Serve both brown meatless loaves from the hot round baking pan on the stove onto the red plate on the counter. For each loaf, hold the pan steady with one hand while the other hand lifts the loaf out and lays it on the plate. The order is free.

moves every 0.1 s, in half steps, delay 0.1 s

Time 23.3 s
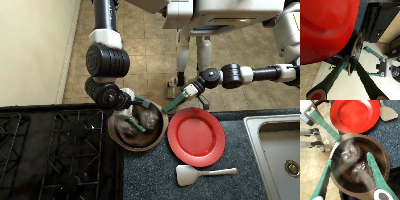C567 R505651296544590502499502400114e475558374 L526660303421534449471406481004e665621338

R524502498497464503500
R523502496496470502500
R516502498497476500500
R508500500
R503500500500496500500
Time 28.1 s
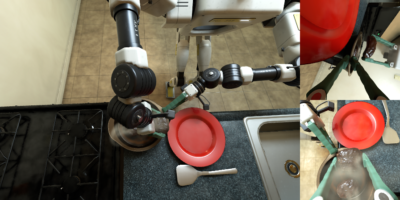C567 R525649283542591506513500401078e489559359 L527660303421534449471406481004e665621338

R606502466498528496500
R610506477497530494500
R609510487497530494500e497524483
R604514491498528496500e501528479
R596520494498524496500e505532474
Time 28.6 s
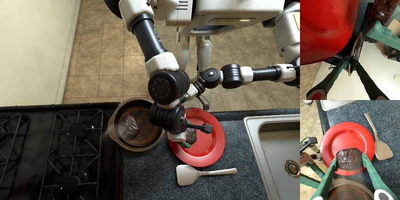C567 R554651276544589494487499401078e491565353 L526660303421534449471406481004e665620338

R582524497500520497500e508532474
R569526499500516497500e509530476
R554526501500510497500e508532477
R542524502500504497500e505536477
R523514502e500526486
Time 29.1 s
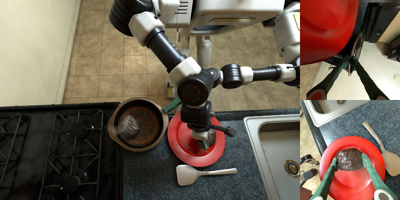C567 R573658276545589487473500404077e494573347 L527660303421534449471406481004e665621338

R507504501
hold
hold
R500512500
R501522499
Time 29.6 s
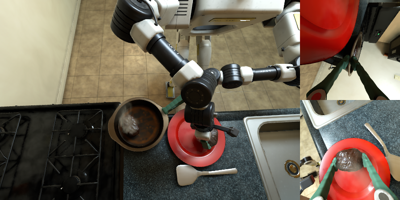C567 R575659276545588487472500404077e494575346 L527660303421534449471406481004e665620338

R503526500
R500522500500502500500
R500520500
R500516500500500500524
R500510500
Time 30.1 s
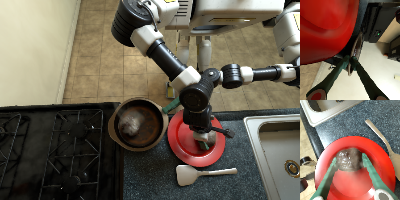C567 R575665276545588487472500404077e494578344 L527660303421534449471406481004e665620338

R500502500
hold
hold
hold
R500496500
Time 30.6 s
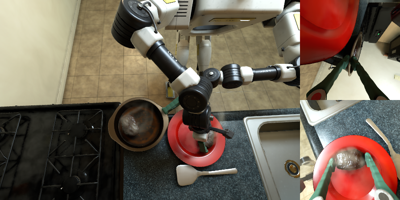C567 R575666276545588487472500404102e494578344 L527660303421534449471406481004e665620338

R500480500
R497460500
R486442500
R469434498500498500500
R436446498500490503500
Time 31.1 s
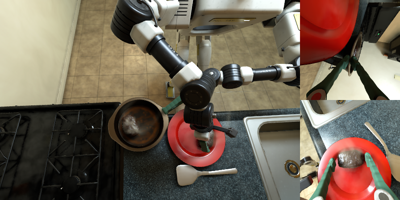C567 R573657276545588487472500404102e493572348 L527660303421534449471406482004e665620338

R407466497500480508500
R391480499499474510500
R390486501500472511500
R388490505500472511500
R388494508500470511500e509480508
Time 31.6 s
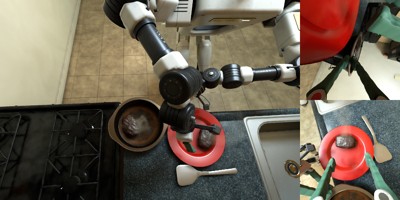C567 R547649275541591495492498400102e490565353 L527660303421534449471406481004e665620338

R387500512499468513500e509490503 L500500500
R389502516499468513512e507500496
R390504523500470514500e505502494
R391506529500470514500e504502496
R396508532500472511500e503498500
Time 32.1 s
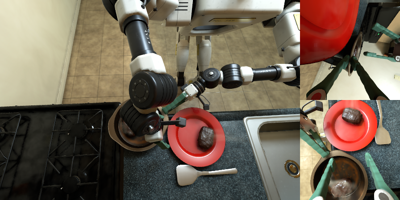C567 R518649280532595504520497402111e490565354 L527660303421534449471406481004e665620338

R405510531500476511500e502494504
R419508531502480510500
R430506528500484508500
R443506523500488506500
R454506520502494504500
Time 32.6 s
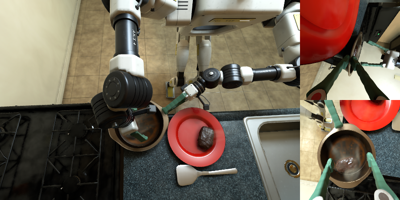C567 R495650287524597509539499408114e488563357 L527660303421534449471406481004e665621338

R473504511
hold
R500500500
R500500500
R500504500
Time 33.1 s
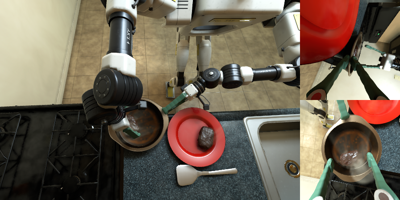C567 R490651289522597510540500408114e488563357 L527660303421534449471406481004e665621338

R499518499
R499532499
R499540499499500501500
R499542499
R500538500
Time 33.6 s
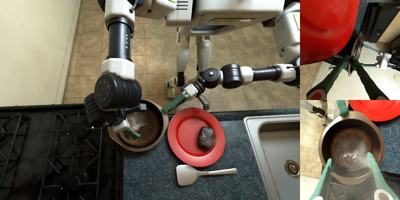C567 R490658289522597510540500408114e485567356 L527660303421534449471406481004e665621338

R500534500
R500530500
R500526500
R500522500
R500518500
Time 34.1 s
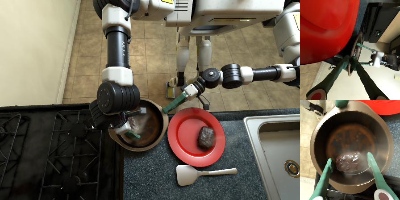C567 R490666289522597510540500408114e482570356 L527660303421534449471406481004e665621338

R500510500
hold
hold
R500500500500500500460
hold
hold
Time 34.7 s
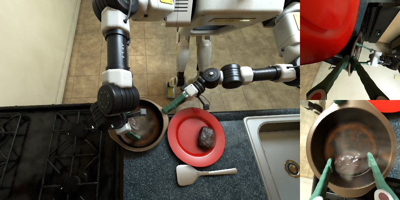C567 R490668289522597509540500408111e482571356 L527660303421534449471406482004e665621338

hold
hold
hold
hold
hold
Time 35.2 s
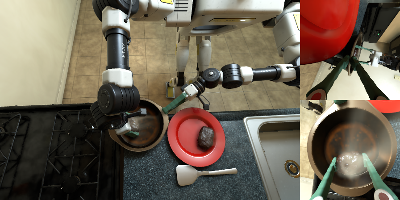C567 R490668289521597509540500408080e482571356 L527660303421534449471406481004e665621338

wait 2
R500498500
R500486500
R500470500
R500456500
R501444499
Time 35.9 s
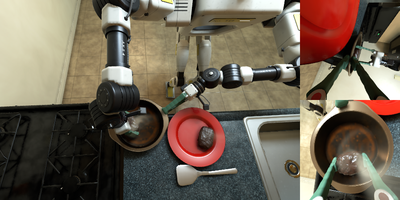C567 R490662289522597509540500408079e483568357 L526660303421534449471406481004e665621338

R504438498
R508444494
R512464487e529494484
R515480478e523526467
R515488484e516542460
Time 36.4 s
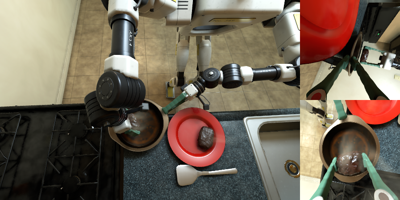C567 R492651286521597509540499408079e490565354 L527659303421534449471406481004e665620338

R511494494e511528474
hold
hold
hold
R528498491500506500500
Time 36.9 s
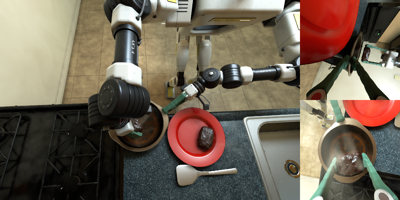C567 R494650286522597509540500408079e491569350 L526660303421534449471406481004e665620338

R562496481500514500500
R588494476501524499500
R601494474500532497500e497492509
R606498481498536496500e491484516
R606500490498538496500e483494515
